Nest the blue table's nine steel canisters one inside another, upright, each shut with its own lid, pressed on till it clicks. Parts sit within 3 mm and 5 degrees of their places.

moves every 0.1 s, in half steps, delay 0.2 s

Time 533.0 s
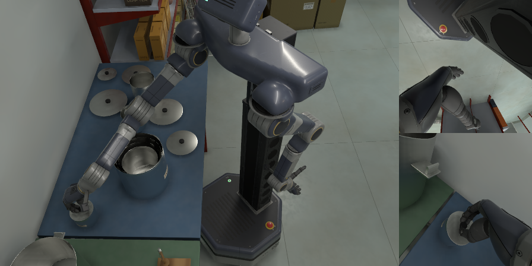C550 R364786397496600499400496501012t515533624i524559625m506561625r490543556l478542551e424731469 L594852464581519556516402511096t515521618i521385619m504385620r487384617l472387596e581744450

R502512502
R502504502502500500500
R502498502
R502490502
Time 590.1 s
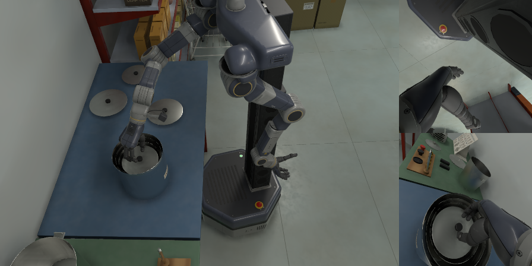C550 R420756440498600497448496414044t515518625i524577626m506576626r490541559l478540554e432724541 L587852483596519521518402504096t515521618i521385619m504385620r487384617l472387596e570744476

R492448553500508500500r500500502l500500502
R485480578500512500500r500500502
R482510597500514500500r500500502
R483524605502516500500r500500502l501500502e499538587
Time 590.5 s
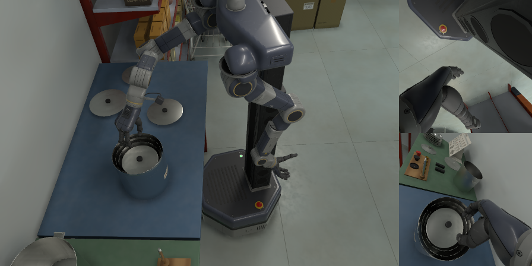C550 R418745451498600497443496418045t515516624i524577626m506577626r490541563l478539558e429722548 L587852483596519521518402504096t515521618i521385619m504385620r487384617l472387596e570744475

R483528605502516500500r500500502e507536588
R482530603502516500500e517540587
R482532603500516500500e526540583
R482532603500518500500e533538585
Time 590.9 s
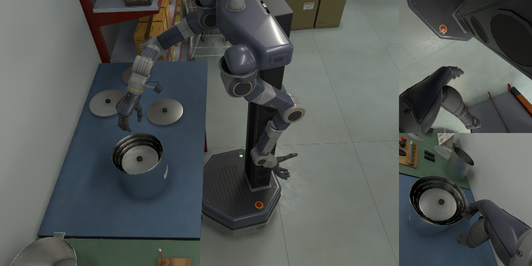C550 R413751477497600497433496426045t515516624i524577626m506577626r490541566l479539560e431731568 L587852483596519521518402504096t515521618i521385619m504385620r487384617l472387596e570744476

R482530601502516498500
R482528601502516498500
R482528601502516500500
R482530601502516500500e563530573
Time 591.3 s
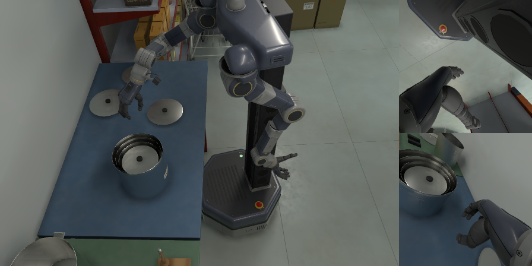C550 R409758500497600497423496436046t515516624i524577626m506577626r490541566l479539560e441740586 L587852483596519521518402504096t515521618i521385619m504385620r487384617l472387596e570744476

R482530601500516500500e567524568
R480528603500516500500e572524562
R480528601502516500500e577522551
R482530601502516500500e578518543
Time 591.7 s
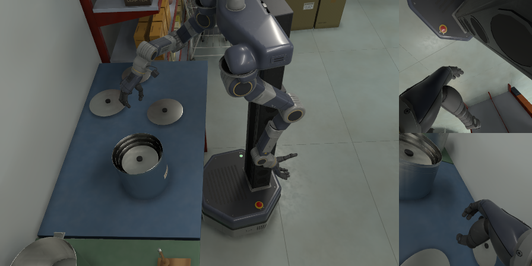C550 R405764520497600497417496445046t515516624i524577626m506577626r490541566l479539560e457747602 L587852483596519521518402504096t515521618i521385619m504385620r487384617l472387596e570744476

R482530601502516500500e575514537
R482528601502516500500e572510531
R482528601500516500500e568506526
R480530601500518500500e561504521
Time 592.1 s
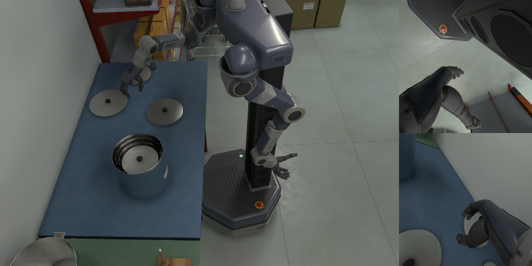C550 R401771543497600498411496455046t515516624i524577626m506577626r490541566l479539560e474750610 L587852483596519521518402504096t515521618i521385619m504385620r487384617l472387596e570744476

R480530601502518500500
R482528599502516500500
R480528599500516500500
R480528601500516500500
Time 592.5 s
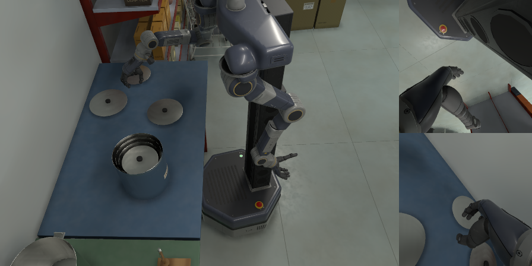C550 R397778569497600499405497469046t515516624i524577626m506577626r490541566l479539560e487751613 L587852483596519521518402504096t515521618i521385619m504385620r487384617l472387596e570744476

R480528601500516500500e526490515
R482528601500516500500e520488516
R482528601502516500500e513490510
R480528599502518500500e507492509
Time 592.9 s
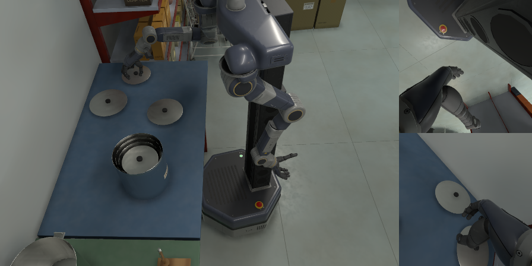C550 R393784589497600499402497479046t515516624i524577626m506577626r490541566l479539560e493749616 L587852483596519521518402504096t515521618i521385619m504385620r487384617l472387596e570744476

R481528595500516502500e501490510
R485522578500512502500
R491514556502510500500
R495506527
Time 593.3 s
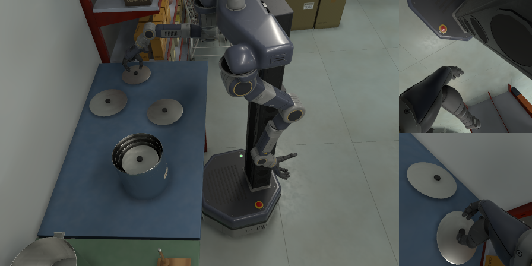C550 R389791611497600499400497492046t515516624i524577626m506577626r490541566l479539560e494747618 L587852483596519521518402504096t515521618i521385619m504385620r487384617l472387596e570744476

hold
hold
hold
hold
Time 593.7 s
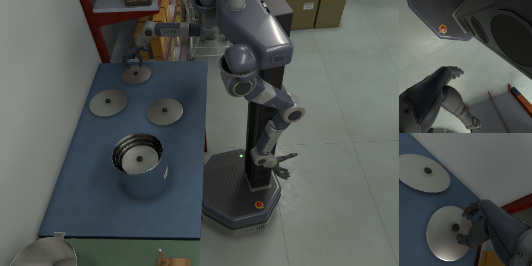C550 R389791613497600500400497493046t515516624i524577626m506577626r490541566l479539560e493746618 L587852483596519521518402504096t515521618i521385619m504385620r487384617l472387596e570744476

hold
R500500496
R499500494
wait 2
R502498498
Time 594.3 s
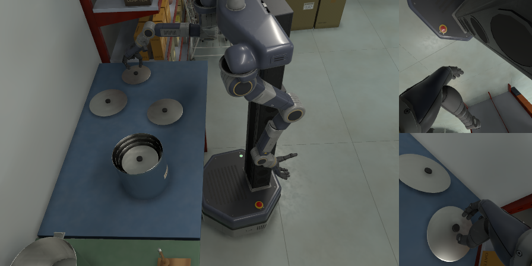C550 R388792613497600500400497493046t515516624i524577626m506577626r490541566l479539560e493747618 L587852483596519521518402504096t515521618i521385619m504385620r487384617l472387596e570744476

hold
R500506498t500505501i500494500m500494500
R498528500
R498542500t500505500i500494500m500494500
R498540498t500506500i500494500m500494500
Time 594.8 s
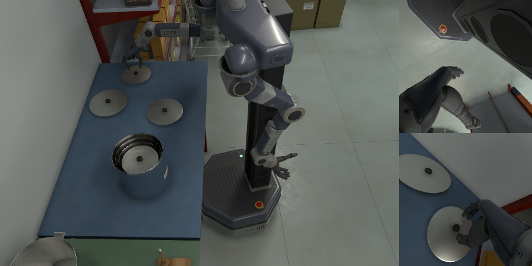C550 R388793613497600500400497493041t515518625i524574626m506574626r490541566l479539560e493747617 L587852483596519521518402504096t515521618i521385619m504385620r487384617l472387596e570744476

R500532498t500506500i500494500m500494500
R502522498t500505500i500494500m500494500
R502512500t500505500i500494500m500494500
R500504500t500506500i500494500m500494500
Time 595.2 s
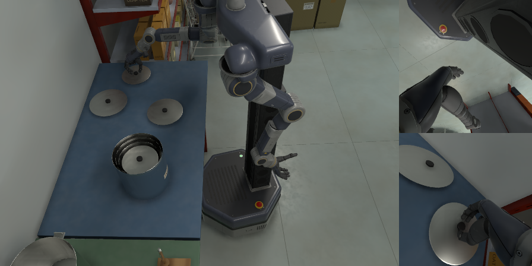C550 R388801613497600500400497493026t515525625i524566626m506567626r490541566l479539560e493750615 L587852483596519521518402504096t515521618i521385619m504385620r487384617l472387596e570744476

Ri500494500m500494500
Ri500498499m500500499
Rt500509497i499495498m500495497r500500499l500500499
Rt501519494i498491497m500491496r500500497l500500497
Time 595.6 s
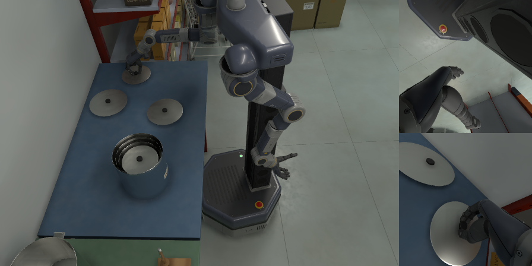C550 R388802613497600500400497493019t515529625i524561626m506563626r490541566l479539560e493750615 L587852483596519521518402504096t515521618i521385619m504385620r487384617l472387596e570744476

Rt502526490i498487495m500487494
Rr500500497
Rm499487495r500500497l501501498
R502494498i497488496m499487495l501501498
R501482496r500500497l501501498e503494510
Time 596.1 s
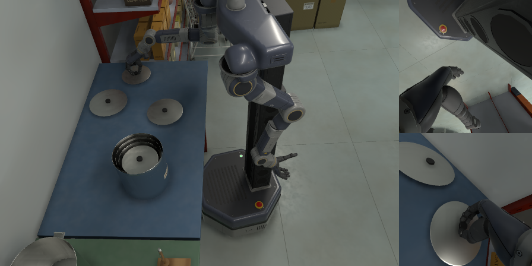C550 R388803613497600500400497493015t515530624i525560625m507562625r490541562l479539557e493750615 L587852483596519521518402504096t515521618i521385619m504385620r487384617l472387596e570744476

R503468490500498500500t503524491l500500498
R505460477500494500500r500501497l500500498
R507454459500488500500
R511448442500484500500r500501498l500501498
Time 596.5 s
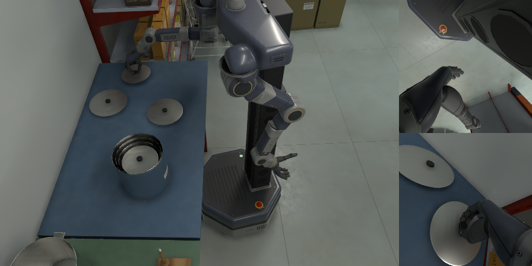C550 R388797610497600500400497491016t515531624i524560626m506562626r490541559l479540554e493748617 L587852483596519521518402504096t515521618i521385619m504385620r487384617l472387596e570744476

R513450428500480500500
R516458415500476500500i497487495r500501498l500501498e493492507
R519462405498474500500e489492507
R518464403498472500500
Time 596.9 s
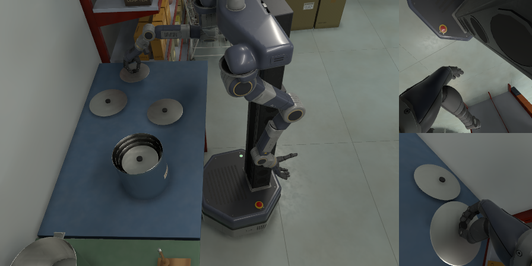C550 R390787598496600500402497478016t516531624i524560626m506562626r490542557l478541552e493747618 L587852483596519521518402504096t515521618i521385619m504385620r487384617l472387596e570744476

R518466403500472500500
R518466403500472500500
R518466403500474498500
R516466403500474498500e452486502
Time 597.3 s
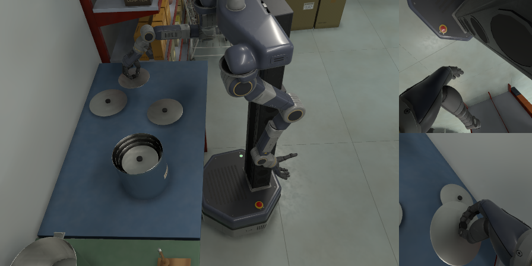C550 R394779573496600499410496456016t516530624i524560625m506562626r490542556l478542551e487747618 L587852483596519521518402504096t515521618i521385619m504385620r487384617l472387596e570744476

R517466405500472500500e448484500
R518466403498472500500e445488495
R518466403498472500500e438488489
R518466403500472500500e434484484
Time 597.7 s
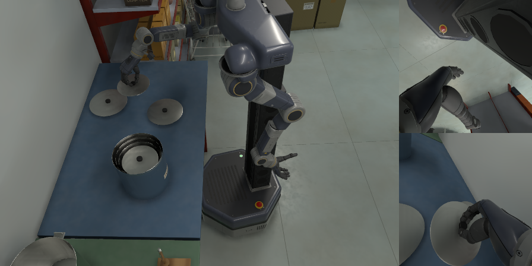C550 R398771552498600498422497438016t516530624i524560625m506562626r490542556l478542551e475744618 L587852483596519521518402504096t515521618i521385619m504385620r487384617l472387596e570744476

R519466405500474500500e429480477
R518466403500474500500e426478473
R518466403498472500500e427476465
R519466405498472500500e428476456
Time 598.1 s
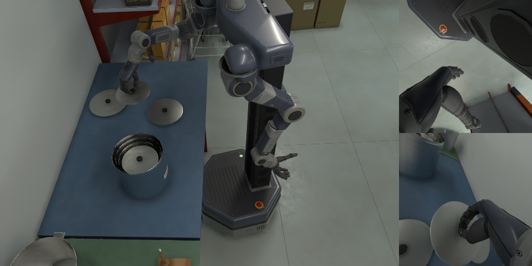C550 R401764530498600498437497423016t516530624i524560625m506562626r490542556l478542551e459739613 L587852483596519521518402504096t515521618i521385619m504385620r487384617l472387596e570744476

R519466405500474500500e429474450
R519466405500474500500e433470444
R520466403498472500500e438468439
R520468403498472500500e441468433
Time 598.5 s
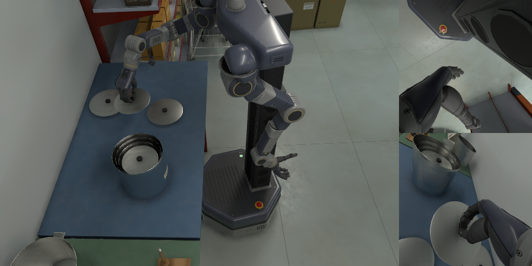C550 R405758511499600498452497412016t516530624i524560625m506562626r490542556l478542551e442732602 L587852483596519521518402504096t515521618i521385619m504385620r487384617l472387596e570744476

R521470405498474502500e449468428
R519474405498474502500t501524491r499501500e456470423
R520480403500472500500e464472418
R520486403500472500500e471472413
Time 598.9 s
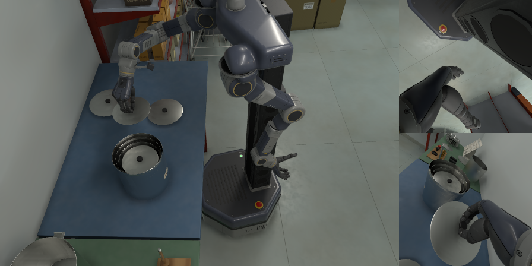C550 R409750487499600497474497403016t516530624i524560625m506562626r490542556l478542551e430725585 L587852483596519521518402504096t515521618i521385619m504385620r487384617l472387596e570744476

R520490401498472500500e481476412
R520494401498472500500e489478409
R520498401498472500500e496478404
R520500401498472500500e504476401
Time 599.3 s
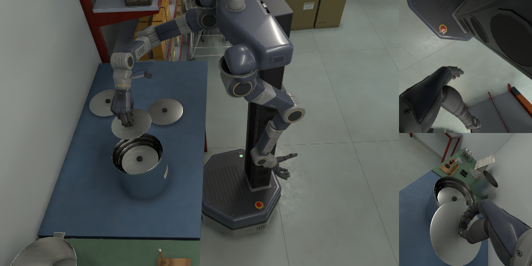C550 R412748467500600497493497400016t515530624i523560625m506562626r490543556l478542551e425719565 L587852483596519521518402504096t515521618i521385619m504385620r487384617l472387596e570744476

R521498407498472502500
R517500421498476502500
R513500438498482500500
R509498455498488500500
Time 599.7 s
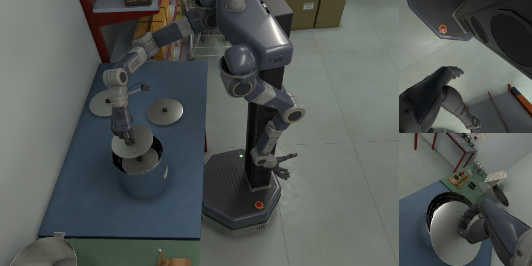C550 R416749443501600497517497402016t515530624i523560625m506562626r490543556l478542551e427714543 L587852483596519521518402504096t515521618i521385619m504385620r487384617l472387596e570744476

R507498471498492500500
hold
R502498502
hold
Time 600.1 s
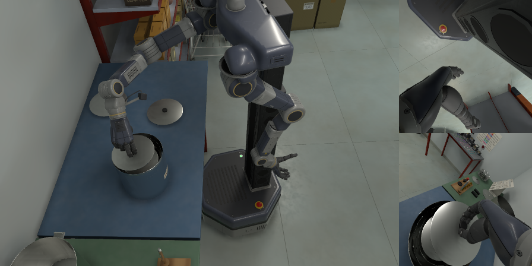C550 R417749436501600497524497403016t515530624i523560625m506562626r490543556l478542551e430711534 L587852483596519521518402504096t515521618i521385619m504385620r487384617l472387596e570744476

hold
hold
hold
R500498504
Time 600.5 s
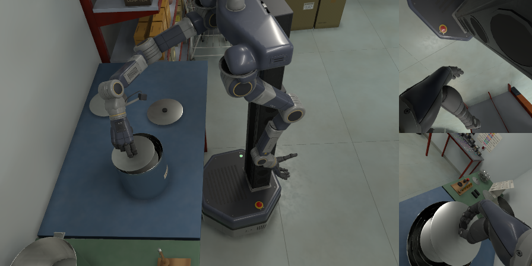C550 R417749436501600496524496403016t515530624i523560625m506562626r490543556l478542551e430712535 L587852483596519521518402504096t515521618i521385619m504385620r487384617l472387596e570744476

R501498506
hold
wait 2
R507498511
R513502521
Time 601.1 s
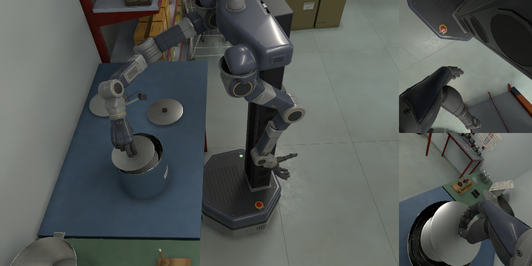C550 R417749436501600496524496403016t515530624i523560625m506562626r490543556l478542551e430712535 L587852483596519521518402504096t515521618i521385619m504385620r487384617l472387596e570744476

R513508521
R510512515
R505518507i498488496m499487494
R504524503
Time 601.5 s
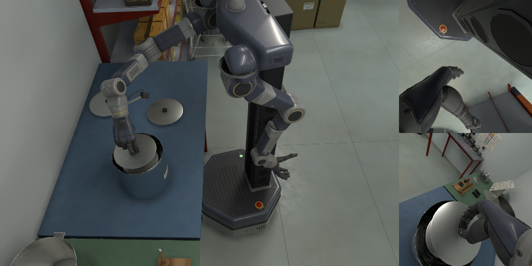C550 R419750440501600496524496403016t515530624i523560625m506562626r490543556l478542551e429715539 L587852483596519521518402504096t515521618i521385619m504385620r487384617l472387596e570744476

R502530502
R500532502e502508502
R502532502
R502528504
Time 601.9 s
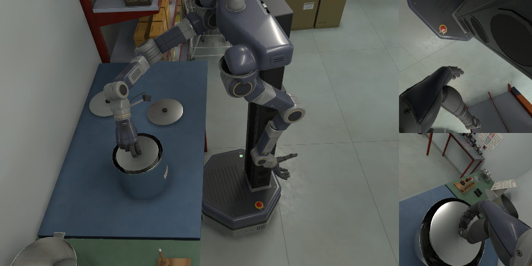C550 R419757440501600497524496403015t515531624i524560626m506562626r490543556l478542551e430718540 L587852483596519521518402504096t515521618i521385619m504385620r487384617l472387596e570744476

R502520504
R500514502500500502500
R502514502
R502514502
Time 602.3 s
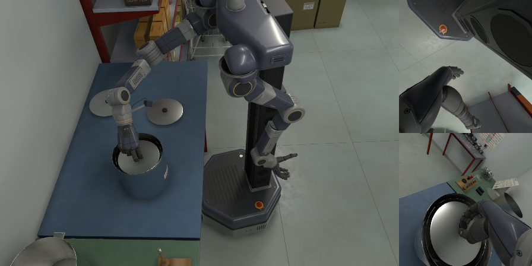C550 R419763440501600497524497403015t515530624i524560626m506562625r490543556l478542551e431720540 L587852483596519521518402504096t515521618i521385619m504385620r487384617l472387596e570744476

R502520502
R502528502
hold
hold
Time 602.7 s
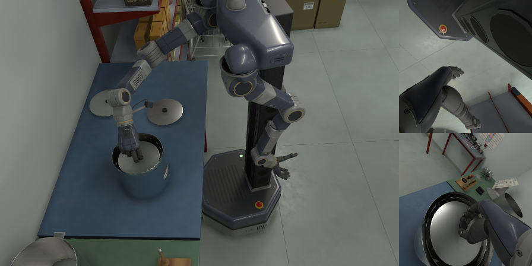C550 R420763440500600496524496403015t515530624i524560625m506561625r490543556l478542551e431720540 L588852483596519521519402504096t515521618i521385619m504385620r487384617l472387596e570744475

R500516502
R500506502
R500498502
R502490502
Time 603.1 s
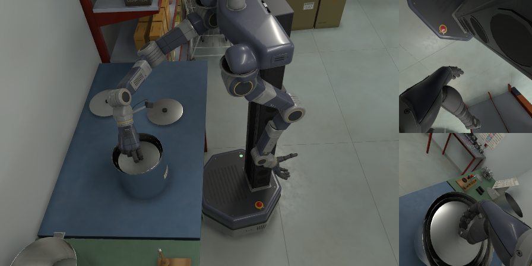C550 R420763440501600497524497403015t515530624i524560626m506561625r490543556l478542551e431720540 L587852483596519521519402504096t515521618i521385619m504385620r487384617l472387596e570744476

R502490502
hold
R502490502
hold
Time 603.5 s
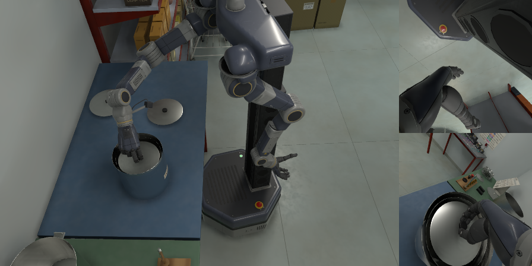C550 R419763440501600497524497403016t515530624i524560626m506561625r490543556l478542551e431720540 L587852483596519521518402504096t515521618i521385619m504385620r487384617l472387596e570744476

hold
hold
R500492504
R501492506
hold
R503492506
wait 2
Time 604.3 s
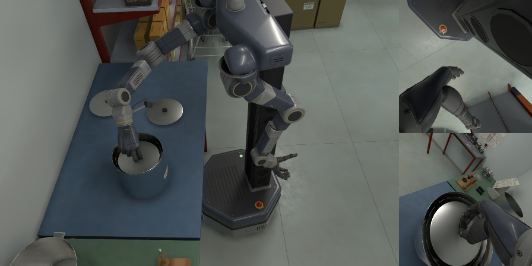C550 R419763440501600497524497403016t515530624i524560626m506561625r490543556l478542551e431720541 L587852483596519521518402504096t515521618i521385619m504385620r487384617l472387596e570744476

hold
R502494502t501513497i499494498m500494498
R502496502t500501500i500500501m500499500
Rt500499500i500502500m500502500
R502498504t500498500i500503500m500503500
Rt500497499i500504499m500504499
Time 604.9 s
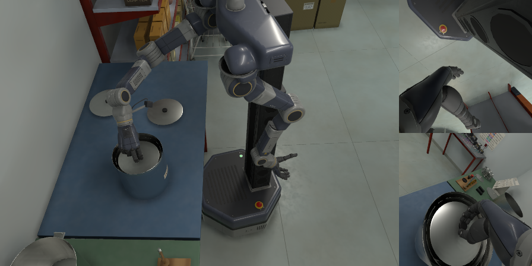C550 R419762440501600496524496403019t515528625i524561626m506563626r490543556l478542551e431720541 L587852483596519521518402504096t515521618i521385619m504385620r487384617l472387596e570744476

R500496504t500493500i500509500m500508500r500499502l500499501
R500478502t500489500i500514500m500512500r500500504l501497503
R502452504t500491500i500511500r500499504l501498505
R503428508t500495500r500498507e484464504
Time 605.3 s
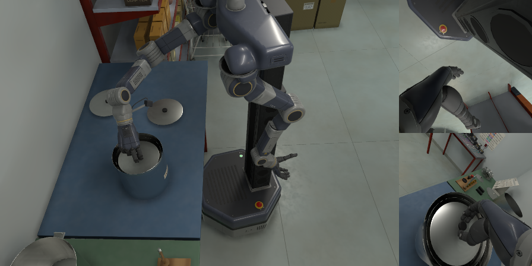C550 R419760441501600497524497403034t515522624i524570626m506571626r490542558l478540552e430719541 L587852483596519521518402504096t515521618i521385619m504385620r487384617l472387596e570744476

R502416516l500500502e481458510
R507434537r500499504l500500502e481476528
R510462561r500500502
R510496583l500500502
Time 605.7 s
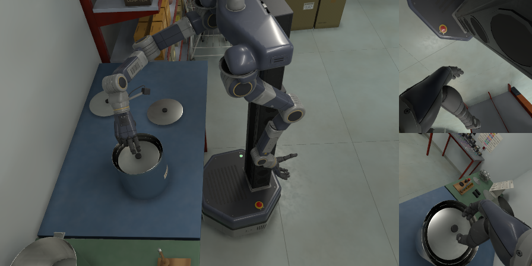C550 R420745445500600497524497403045t515517624i524577626m506577626r490540564l478539556e426713544 L587852483596519521518402504096t515521618i521385619m504385620r487384617l472387596e570744476

R512520597r500500501
R514532601l501500502e504544594
R514540601e512542597
R514546599
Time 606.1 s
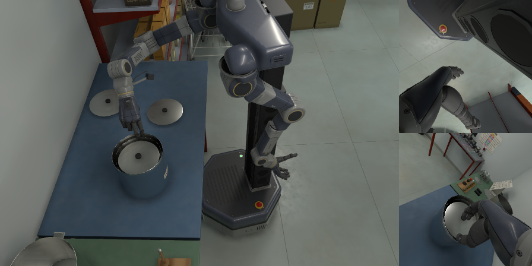C550 R422747465500600496524496403045t515517624i524577626m506577626r490540566l478539558e426720563 L587852483596519521518402504096t515521618i521385619m504385620r487384617l472387596e570744476

R514548597
R513552593
R513556591
R513558591e558542578
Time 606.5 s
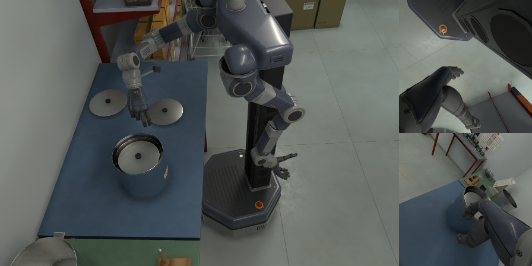C550 R425758486500600496524496403045t515517624i524577626m506577626r490540566l479539559e434732583 L587852483596519521518402504096t515521618i521385619m504385620r487384617l472387596e570744476

R513558591e564536575
R513556591e573536568
R513556591e580532561
R513556589
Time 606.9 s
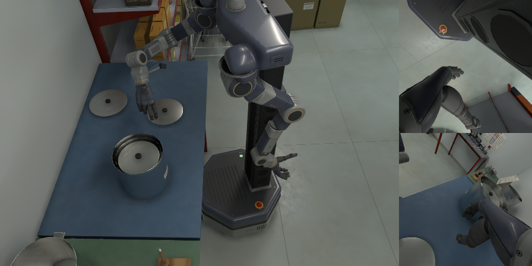C550 R428771507500600496524496403045t515517624i524577626m506577626r490540566l479539559e449742600 L587852483596519521518402504096t515521618i521385619m504385620r487384617l472387596e570744476

R513556589
R513556589
R511554587
R509544571e556498529
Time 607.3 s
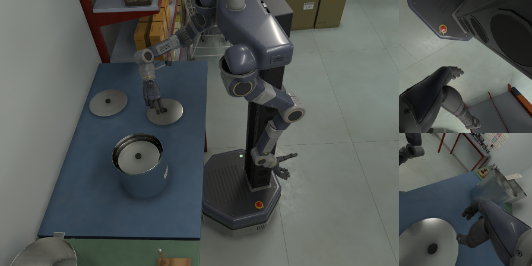C550 R431784527500600496524496403045t515517624i524577626m506577626r490540566l479539559e470747611 L587852483596519521518402504096t515521618i521385619m504385620r487384617l472387596e570744476

R508530549
R503516526
hold
hold
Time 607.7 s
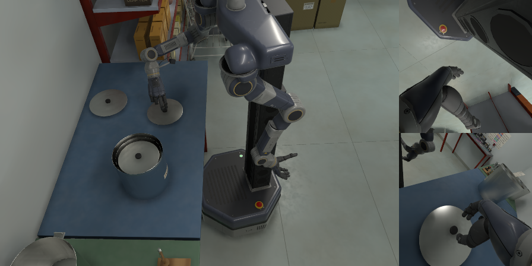C550 R433791538500600496524496403045t515517624i524577626m506577626r490540566l479539559e480747615 L587852483596519521519402504096t515521618i521385619m504385620r487384617l472387596e570744476

hold
hold
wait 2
R500500498
hold
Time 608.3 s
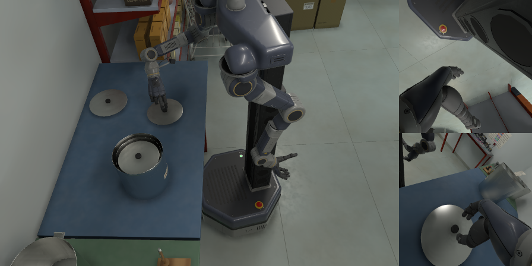C550 R433791538501600497524496403045t515517624i524577626m506577626r490540566l479539559e479747615 L587852483596519521518402504096t515521618i521385619m504385620r487384617l472387596e570744476

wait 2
R502522500t500505500i500494500m501494500
R504544501
R504544501t500505500i500494500m500494500
R502536502t500504500i500494500m500494500
